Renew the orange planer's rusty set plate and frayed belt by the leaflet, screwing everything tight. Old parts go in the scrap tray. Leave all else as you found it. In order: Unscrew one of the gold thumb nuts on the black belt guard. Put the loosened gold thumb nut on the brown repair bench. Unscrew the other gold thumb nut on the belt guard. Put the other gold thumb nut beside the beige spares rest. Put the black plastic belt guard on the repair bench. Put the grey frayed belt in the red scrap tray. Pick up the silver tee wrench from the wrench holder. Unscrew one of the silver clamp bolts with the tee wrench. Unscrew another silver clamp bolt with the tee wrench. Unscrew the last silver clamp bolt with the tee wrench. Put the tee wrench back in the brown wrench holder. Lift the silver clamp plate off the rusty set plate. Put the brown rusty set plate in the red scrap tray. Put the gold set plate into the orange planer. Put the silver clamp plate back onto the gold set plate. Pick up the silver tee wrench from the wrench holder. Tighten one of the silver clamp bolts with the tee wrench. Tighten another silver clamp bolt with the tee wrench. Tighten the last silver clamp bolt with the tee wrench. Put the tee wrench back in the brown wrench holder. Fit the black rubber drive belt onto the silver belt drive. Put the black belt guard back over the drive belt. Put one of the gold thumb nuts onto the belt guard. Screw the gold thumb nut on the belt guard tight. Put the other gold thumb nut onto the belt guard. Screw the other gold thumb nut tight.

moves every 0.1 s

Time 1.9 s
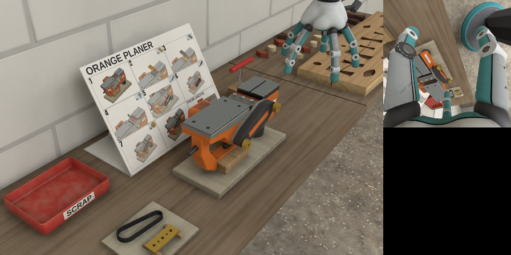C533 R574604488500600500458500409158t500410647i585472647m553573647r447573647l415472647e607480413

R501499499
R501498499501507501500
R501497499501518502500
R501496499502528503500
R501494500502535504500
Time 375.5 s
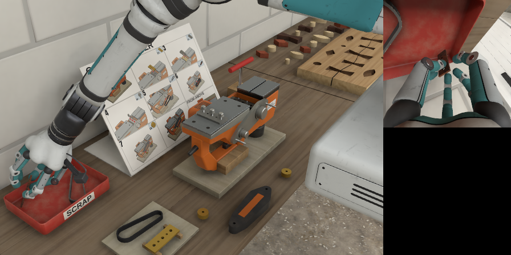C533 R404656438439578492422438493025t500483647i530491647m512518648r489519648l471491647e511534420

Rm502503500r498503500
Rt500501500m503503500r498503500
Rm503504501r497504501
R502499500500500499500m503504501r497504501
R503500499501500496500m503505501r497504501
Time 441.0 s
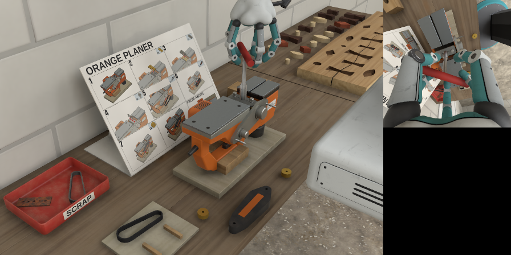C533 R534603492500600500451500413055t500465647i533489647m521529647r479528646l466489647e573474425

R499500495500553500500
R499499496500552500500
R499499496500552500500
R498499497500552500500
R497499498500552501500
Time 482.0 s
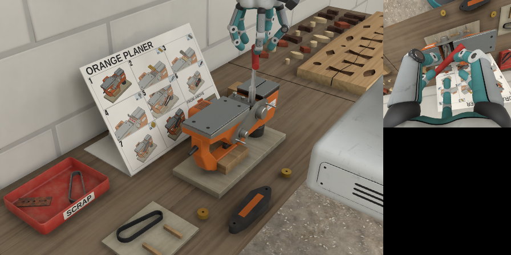C533 R536593488500600500403500523055t500464647i534489647m521528647r479529646l467489647e578470417

R499499500501446500500
R500499500500447500500
R500499500500447500500
R500499500500447500500
R500499499500446500500
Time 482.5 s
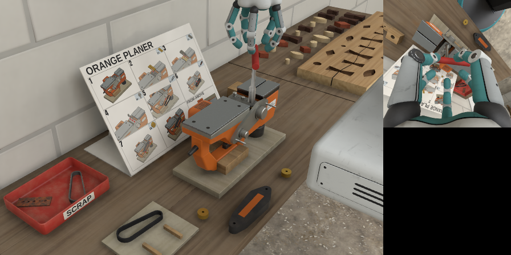C533 R535592488500600500427500431055t500464647i534489647m521528647r479529646l467489647e578470417

R500499499500446500500
R499499500501447500500
R499499500501447500500
R500499500500447500500
R500503500500456500500
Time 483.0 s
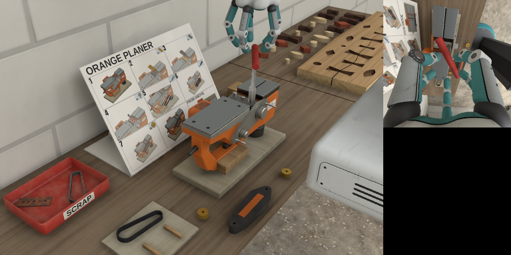C533 R535592488500600500516500401055t500464647i534489647m521528647r479529646l467489647e578470417

R501510500500477500500
R501518499
R501525499
R501523500500509501500
R502512502500527501500
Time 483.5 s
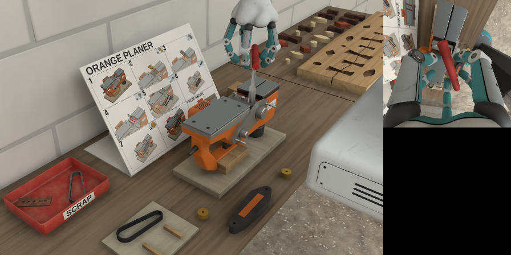C533 R534602488500600500523500403055t500464647i534489647m521528647r479529646l467489647e574473422

R503502503500542500500
R503499503500551500500
R503499503500554500500
R504499502500555500500
R505500502500555500500
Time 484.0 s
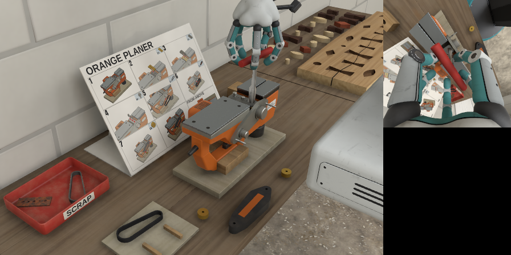C533 R535603490500600500438500422055t500464647i534489647m521528647r479529646l467489647e574473424

R505499501500555500500
R505499500500555500500
R505499499500555500500
R505500498500555500500
R505500497500554500500
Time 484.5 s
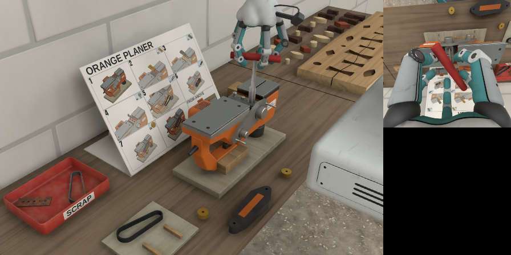C533 R538603490500600500402500522055t500464647i534489647m521528647r479529646l467489647e575473423

R505499497500553500500
R504499496500553500500
R503499496500553500500
R502499496500553500500
R501499496500552501500
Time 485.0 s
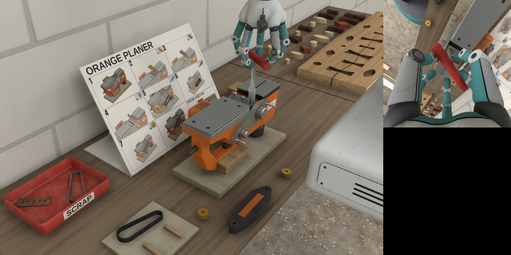C533 R539603488500600500464500593055t500465647i534489647m521528647r479529646l467489647e576472422

R500499495500552501500
R500499495500553500500
R499499496500553500500
R499500497500553500500
R498500497500552500500
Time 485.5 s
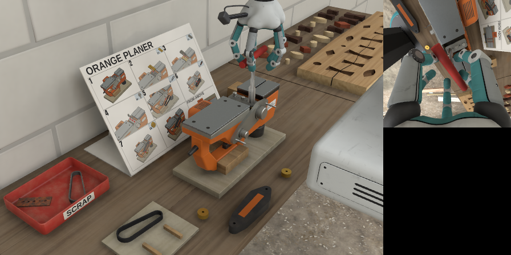C533 R538603486500600500557500582055t500465647i534489647m521529647r479529646l467489647e576472421

R498499498500552501500
R497499498500553501500
R497499499500553500500
R497500500500552500500
R497499501500552500500
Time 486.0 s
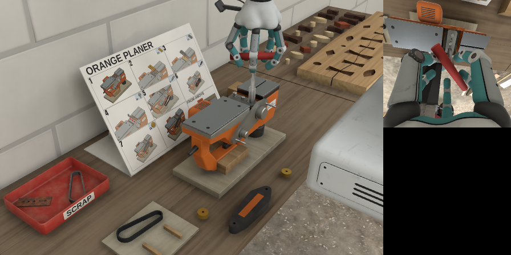C533 R536603486500600500600500500055t500464647i534489647m521529647r479529646l467489647e575472421

R498499501500553500500
R498499502500552500500
R499499502500549500500
R499499502500538500500
R500499501500520500500
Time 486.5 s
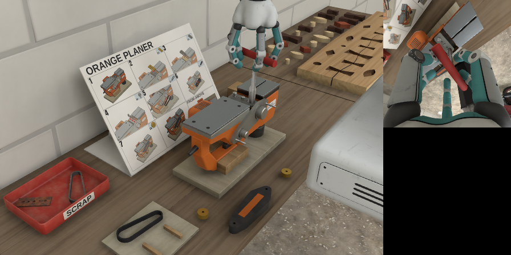C533 R535603487500600500568500427055t500464647i534489647m521529647r479529646l467489647e574473422

hold
hold
R502481499
R502465499500498501500
R502470499501489501500
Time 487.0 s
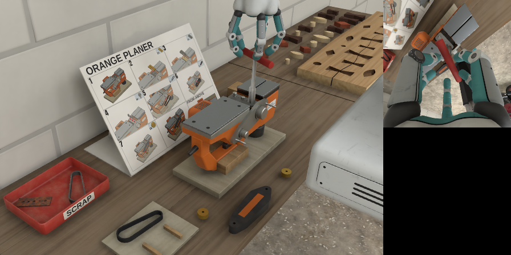C533 R535596487500600500568500426055t500464647i534489647m521529647r479529646l467489647e577471418

R502487500500477500500
R501497501500463499500
R501499501500453500500
R502500500500448500500
R503499500500447500500
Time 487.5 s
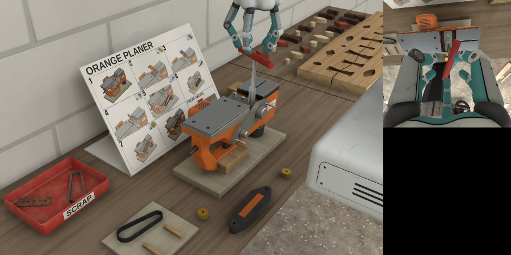C533 R535593488500600500600500497055t500464647i534489647m521529647r479529646l467489647e578470417

R503499500500446500500
R502499500500446500500
R502500500500447500500
R502500500500447500500
R503499501500447500500
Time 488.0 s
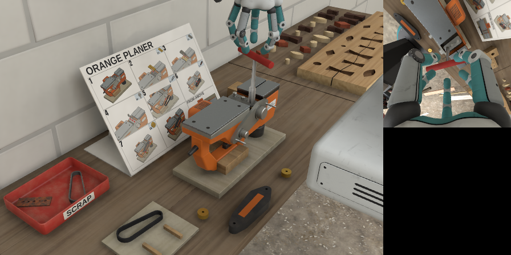C533 R536593488500600500558500582055t500464647i534489647m521529647r479529646l467489647e578470417

R503499501500447500500
R502499500500446500500
R502499500500446500500
R502499500500447500500
R503500500500447500500
